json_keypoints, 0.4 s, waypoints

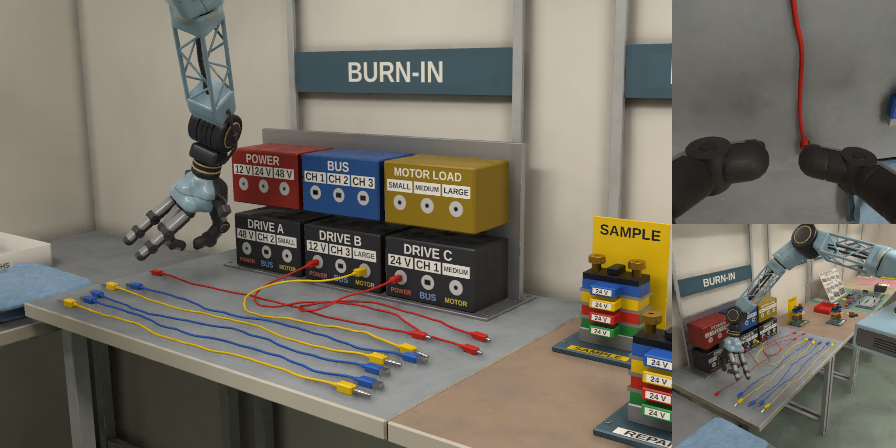R 758 327 921, -7 36 -93, -100 1 8, 18, tips 0 -22 158, 30 125 157, 0 20 160, -30 125 157. Camera -127 -1266 1330, 62 76 -20, 77 -63 -3
{"arm": {"points": [766.1, 283.5, 1032.9, 776.8, 327.0, 919.9, 738.4, 327.5, 923.0], "thumb": [0.0, -22.0, 157.6], "index": [30.3, 125.0, 156.8], "middle": [0.0, 19.8, 159.8], "ring": [-30.3, 124.6, 156.9]}}

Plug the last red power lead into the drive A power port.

{"arm": {"points": [748.3, 359.8, 1014.9, 746.4, 405.1, 902.2, 709.5, 395.5, 905.4], "thumb": [0.0, -21.8, 157.6], "index": [30.3, 124.2, 156.7], "middle": [0.0, 19.7, 159.9], "ring": [-30.3, 124.0, 157.4]}}
